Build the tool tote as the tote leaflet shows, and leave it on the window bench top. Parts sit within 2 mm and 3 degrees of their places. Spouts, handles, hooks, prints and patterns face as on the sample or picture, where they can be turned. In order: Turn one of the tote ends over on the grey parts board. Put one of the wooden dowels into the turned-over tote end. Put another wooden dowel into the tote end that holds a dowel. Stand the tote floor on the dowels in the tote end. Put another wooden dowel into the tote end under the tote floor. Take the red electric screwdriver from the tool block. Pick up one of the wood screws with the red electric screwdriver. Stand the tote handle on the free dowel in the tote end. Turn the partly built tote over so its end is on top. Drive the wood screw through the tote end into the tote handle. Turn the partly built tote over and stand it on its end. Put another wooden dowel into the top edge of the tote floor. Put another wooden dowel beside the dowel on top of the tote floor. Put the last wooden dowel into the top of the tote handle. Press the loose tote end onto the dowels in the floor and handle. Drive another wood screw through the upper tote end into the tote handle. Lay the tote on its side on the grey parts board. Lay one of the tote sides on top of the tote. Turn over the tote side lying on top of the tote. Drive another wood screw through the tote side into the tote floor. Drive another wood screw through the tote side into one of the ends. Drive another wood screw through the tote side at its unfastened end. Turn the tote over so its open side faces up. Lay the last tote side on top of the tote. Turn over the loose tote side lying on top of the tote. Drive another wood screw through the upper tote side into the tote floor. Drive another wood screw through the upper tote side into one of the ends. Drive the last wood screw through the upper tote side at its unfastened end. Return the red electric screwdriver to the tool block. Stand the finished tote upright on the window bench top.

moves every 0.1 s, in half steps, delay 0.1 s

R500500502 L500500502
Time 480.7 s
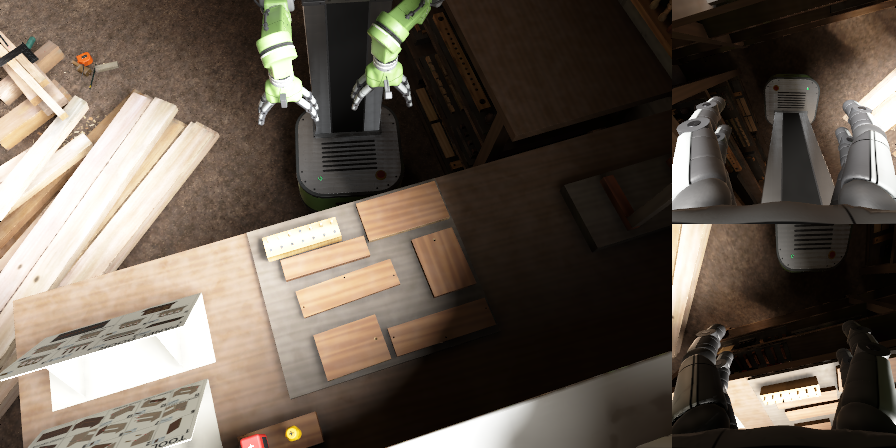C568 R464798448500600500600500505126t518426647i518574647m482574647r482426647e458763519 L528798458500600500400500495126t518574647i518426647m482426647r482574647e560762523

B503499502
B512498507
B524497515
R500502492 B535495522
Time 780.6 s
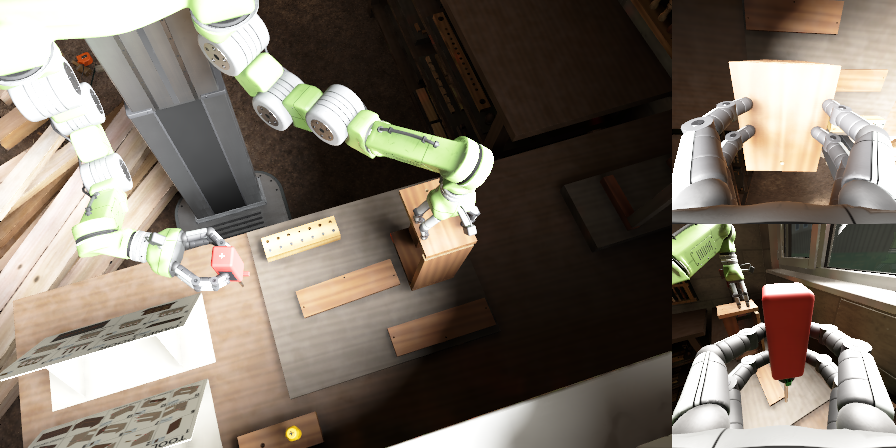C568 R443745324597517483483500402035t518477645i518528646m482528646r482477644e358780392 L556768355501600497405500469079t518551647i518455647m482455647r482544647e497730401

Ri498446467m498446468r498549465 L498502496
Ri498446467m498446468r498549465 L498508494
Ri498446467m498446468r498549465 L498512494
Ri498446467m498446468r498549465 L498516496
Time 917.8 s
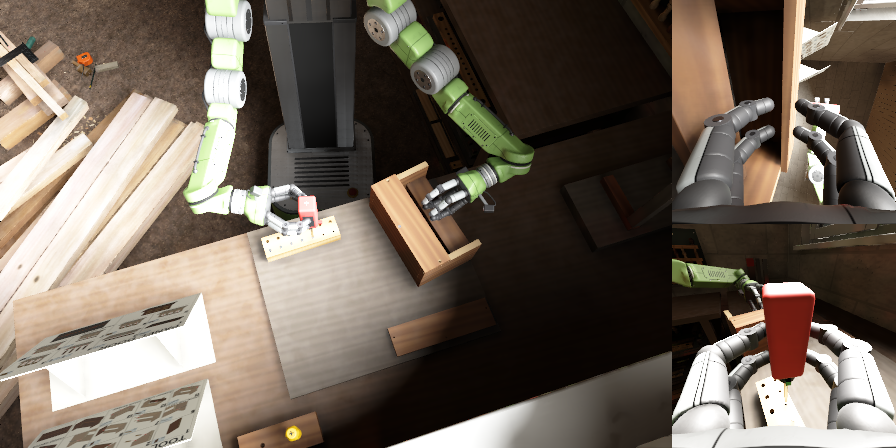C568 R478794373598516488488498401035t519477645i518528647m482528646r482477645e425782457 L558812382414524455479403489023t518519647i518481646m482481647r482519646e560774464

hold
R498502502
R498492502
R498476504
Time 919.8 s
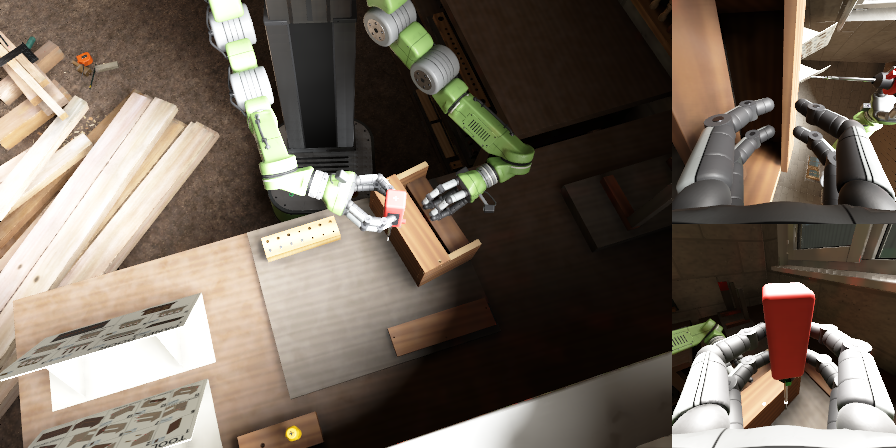C568 R527759359595516472472500404035t519477645i518528647m482528646r482477645e444770448 L558812382414524455479403489023t518519647i518481646m482481647r482519646e560774464

R603492470500524500500i499446466m499446466r499549466
R588506474500518500500i499446466m499446466r499549466
R572512479498512500500i499446466m499446466r499549466
R552514485i499446466m499446466r499549466
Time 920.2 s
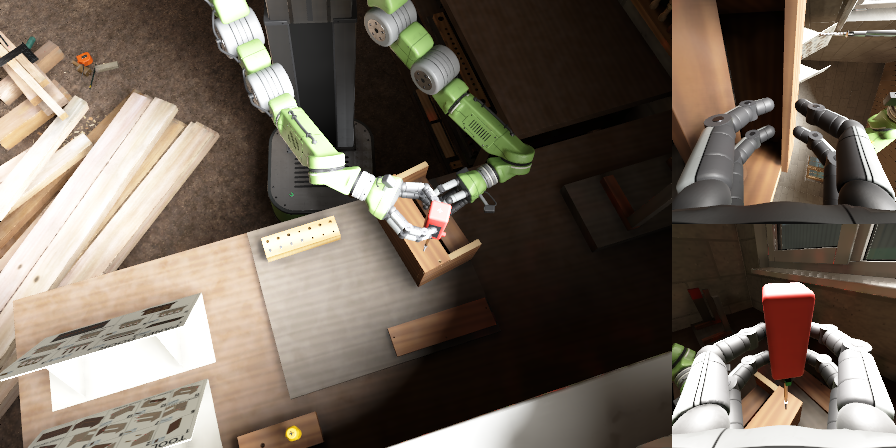C568 R551758351589517457457500410035t519477645i518528647m482528646r482477645e456764445 L558812382414524455479403489023t518519647i518481646m482481647r482519646e560774464

R536514491500504498500i499446466m499446466r499549466
R520510492i499446466m499446466r499549466
R512506498i499446466m499446466r499549466
R504500500i499446466m499446466r499549466
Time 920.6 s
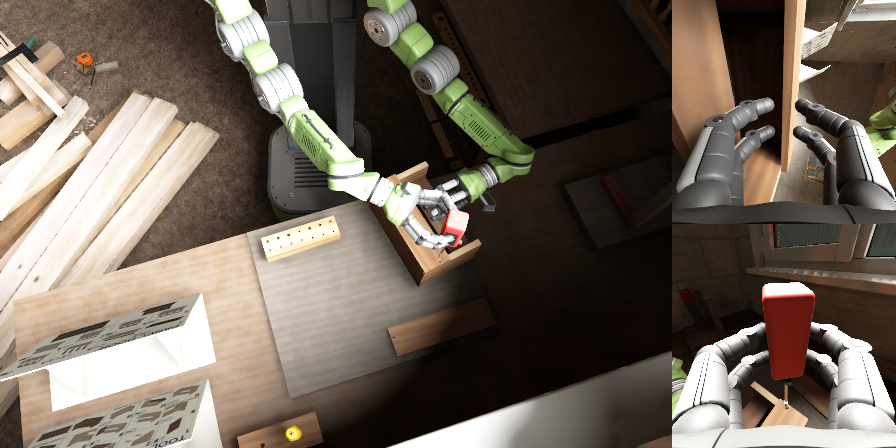C568 R558761348588516455455500411035t519477645i518528647m482528646r482477645e462762442 L558812382414524455479403489023t518519647i518481646m482481647r482519646e560774464

Ri499446466m499446466r499549466
Ri499446466m499446466r499549466
Ri499446466m499446466r499549466
Ri499446466m499446466r499549466
Ri499446466m499446466r499549466
Ri499446466m499446466r499549466
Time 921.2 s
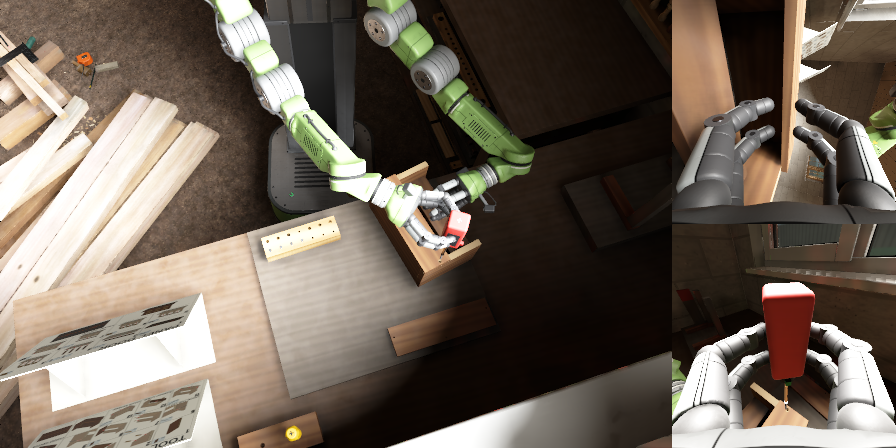C568 R559762348588516455454500411035t519477645i518528647m482528646r482477645e463761442 L558812382414524455479403489023t518519647i518481646m482481647r482519646e560774464

Ri499446466m499446466r499549466
Ri499446466m499446466r499549466
Ri498446466m499446466r499549466
Ri498446466m498446466r499549466
Ri498446466m498446466r499549466
Ri498446466m498446466r499549466
Ri498446466m498446466r499549466
R498498502i498446466m498446466r499549466
R498500500i498446466m498446466r499549466
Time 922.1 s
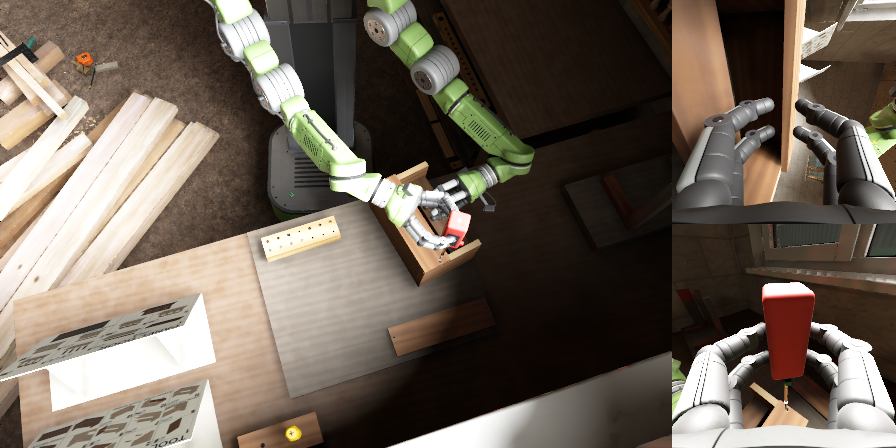C568 R559762348588516455454500411035t519477645i518528647m482528646r482477645e463761442 L558812382414524455479403489023t518519647i518481646m482481647r482519646e560774464

R498502500i498446467m498446467r499549466
R498504500i498446467m498446467r499549466
R498506502i498446467m498446467r498549466
R496506502i498446467m498446467r498549466
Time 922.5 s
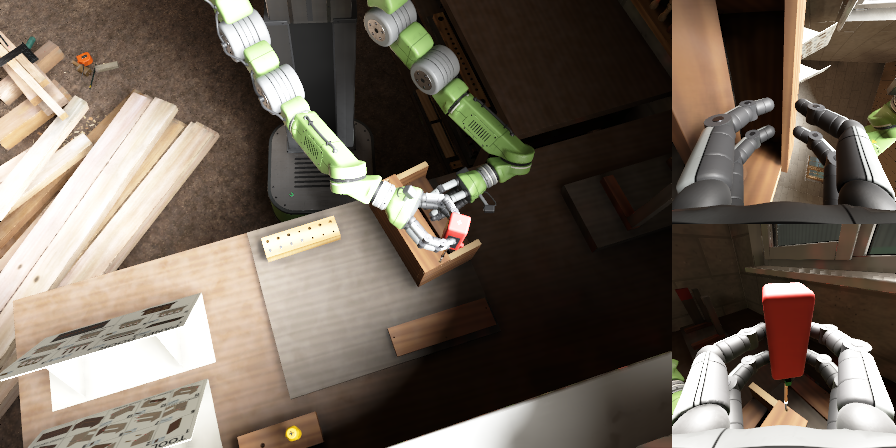C568 R559763347588516455454500411035t519477645i518528647m482528646r482477645e463761441 L558812382414524455479403489023t518519647i518481646m482481647r482519646e560774464

R496506504i498446467m498446467r498549466
R496504504i498446467m498446467r498549466
R498502504i498446467m498446467r498549466
Ri498446467m498446467r498549466
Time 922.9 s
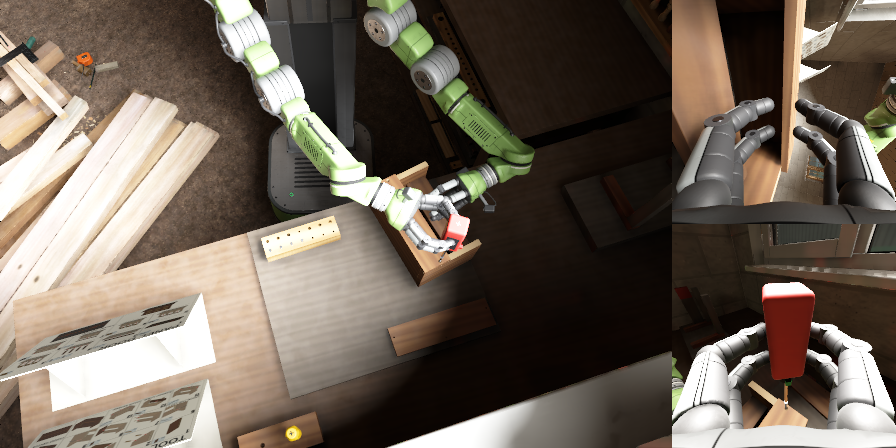C568 R559765347588516455454500411035t519477645i518528647m482528646r482477645e463762441 L558812382414524455479403489023t518519647i518481646m482481647r482519646e560774464

Ri498446467m498446467r498549466
Ri498446467m498446467r498549466
Ri498446467m498446467r498549466
Ri498446467m498446467r498549466
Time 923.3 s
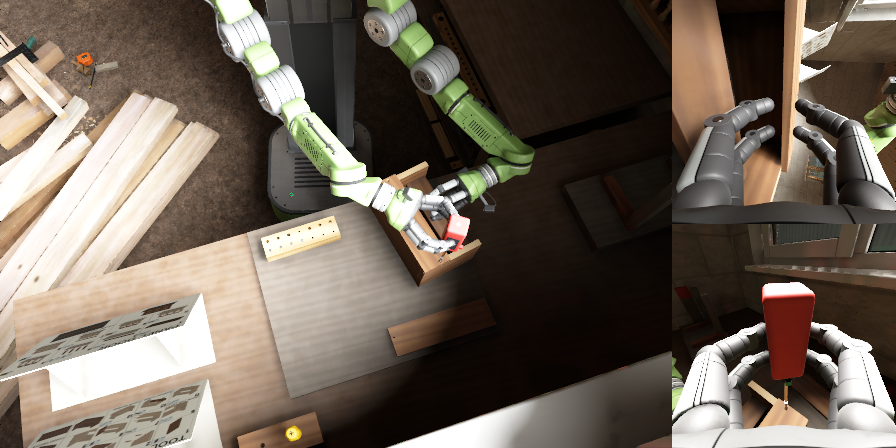C568 R559765347588516455454500411035t519477645i518528647m482528646r482477645e463762441 L558812382414524455479403489023t518519647i518481646m482481647r482519646e560774464

Ri498446467m498446467r498549466
Ri498446467m498446467r498549466
Ri498446467m498446467r498549466
Ri498446467m498446467r498549466
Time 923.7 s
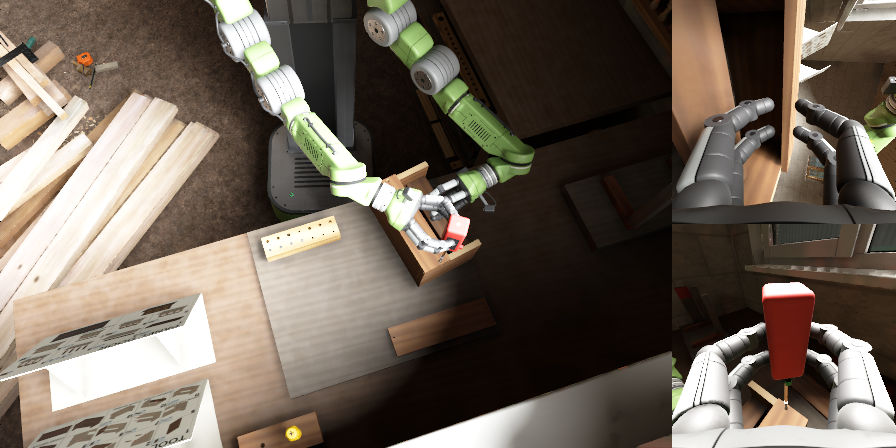C568 R559765347588516455454500411035t519477645i518528647m482528646r482477645e463762441 L558812382414524455479403489023t518519647i518481646m482481647r482519646e560774464

Ri498446467m498446467r498549466
Ri498446467m498446467r498549466
R496498504i498446467m498446467r498549466
Ri498446467m498446467r498549466
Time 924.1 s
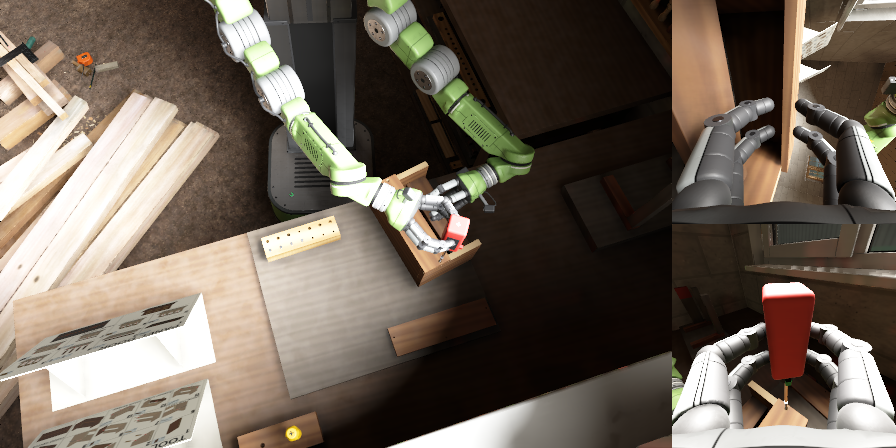C568 R559765347588516455454500411035t519477645i518528647m482528646r482477645e463762441 L558812382414524455479403489023t518519647i518481646m482481647r482519646e560774464

R496500504i498446467m498446467r498549466
R498502502i498446467m498446467r498549466
R498506502i498446467m498446467r498549466
R498504504i498446467m498446467r498549466
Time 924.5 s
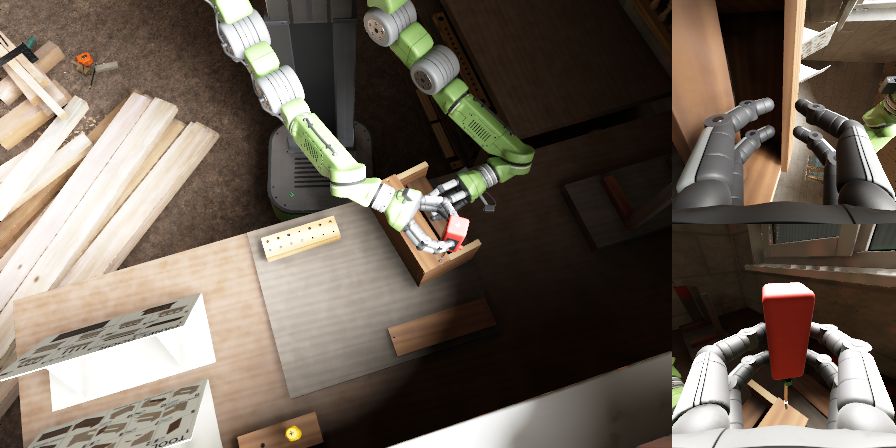C568 R559766347588516455454500411035t519477645i518528647m482528646r482477645e463763441 L558812382414524455479403489023t518519647i518481646m482481647r482519646e560774464

R496504504i498446467m498446467r498549466
Ri498446467m498446467r498549466
Ri498446467m498446467r498549466
Ri498446467m498446467r498549466
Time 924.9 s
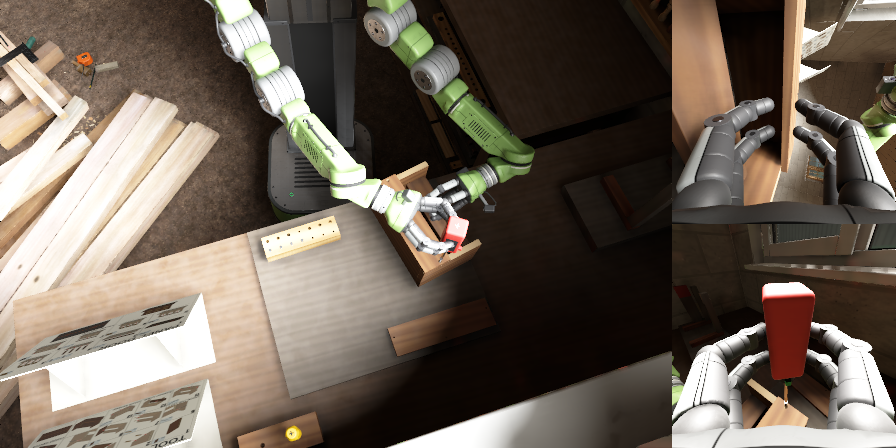C568 R559767347588516455454500411035t519477645i518528647m482528646r482477645e463763441 L558812382414524455479403489023t518519647i518481646m482481647r482519646e560774464

Ri498446467m498446467r498549466
Ri498446467m498446467r498549466
Ri498446467m498446467r498549466
Ri498446467m498446467r498549466
R498500504i498446467m498446467r498549466
R498504504i498446467m498446467r498549466
R498510504i498446467m498446467r498549466
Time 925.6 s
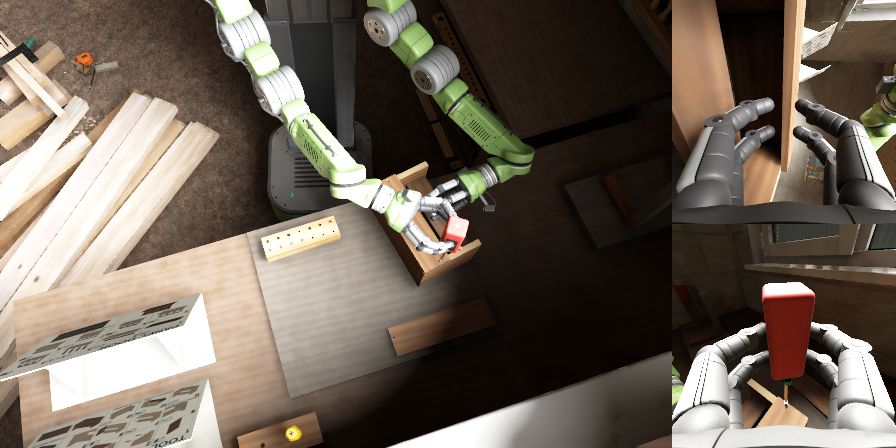C568 R559767347588516455454500411035t519477645i518528647m482528646r482477645e463763441 L558812382414524455479403489023t518519647i518481646m482481647r482519646e560774464

R498512504i498446467m498446467r498549465
R498514504i498446467m498446467r498549465
R498518502i498446467m498446467r498549466
R498520502i498446467m498446467r498549466
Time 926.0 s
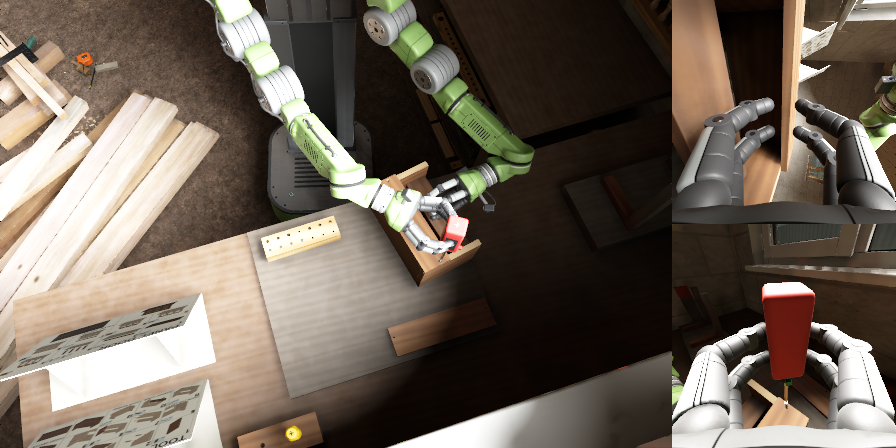C568 R559767348588515455454500411035t519477645i518528647m482529646r482478644e463764441 L558812382414524455479403489023t518519647i518481646m482481647r482519646e560774464

R498520502i498446467m498446467r498549466
R498522502i498446467m498446467r498549466
Ri498446467m498446467r498549466
Ri498446467m498446467r498549466
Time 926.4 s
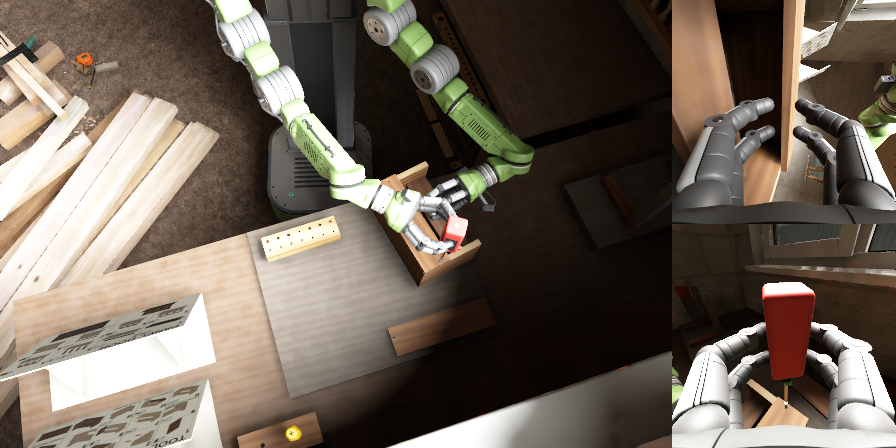C568 R559768348588514455455500411035t519477645i518528647m482528646r482478644e463764441 L558812382414524455479403489023t518519647i518481646m482481647r482519646e560774464

Ri498446467m498446467r498549466
Ri498446467m498446467r498549466
Ri498446467m498446467r498549466
Ri498446467m498446467r498549466
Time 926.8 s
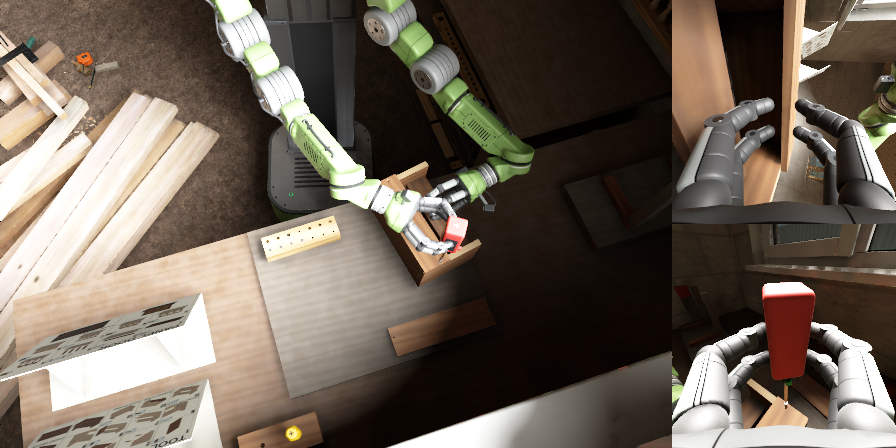C568 R559768347588515455455500411035t519477645i518528647m482528646r482478644e463764441 L558812382414524455479403489023t518519647i518481646m482481647r482519646e560774464

Ri498446467m498446467r498549466
Ri498446467m498446467r498549466
Ri498446467m498446467r498549466
Ri498446467m498446467r498549466
